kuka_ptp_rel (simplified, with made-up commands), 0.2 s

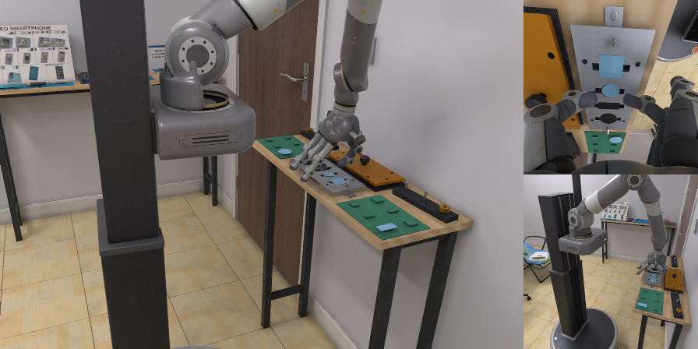R joints 11 50 34 117 -52 27 -138, 491 199 895, -2 16 -99, -100 -10 1, 40, tips 0 -33 158, 30 106 171, 0 30 161, -30 111 169. Torso joints 885. Base. Camera -132 -935 1427, 31 86 -40, 95 -32 3

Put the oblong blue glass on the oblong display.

PTP_REL {A1 4.39, A2 -1.86, A3 0.44, A4 1.91, A5 -0.28, A6 1.51, A7 -3.59}
GRIP(48.1)
SET_index({index_x 0.0, index_y 4.9, index_z -3.9})
SET_ring({ring_x 0.0, ring_y 2.5, ring_z -2.1})
